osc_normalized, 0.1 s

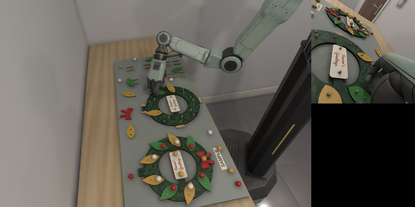R 554 141 900, 0 6 -100, 5 100 6, 24, tips 22 26 129, 22 86 131, 8 52 89, -14 48 79. Base. Camera 310 901 1636, 23 -65 -72, -95 -30 -3

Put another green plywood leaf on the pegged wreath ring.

[0.000, 0.000, 0.016, 0.000, 0.000, 0.000, 0.58, 0.000, 0.000, 0.000, 0.000, 0.000, 0.000, 0.000, 0.000, 0.000, 0.000, 0.000, 0.000, 0.000, 0.000, 0.000]
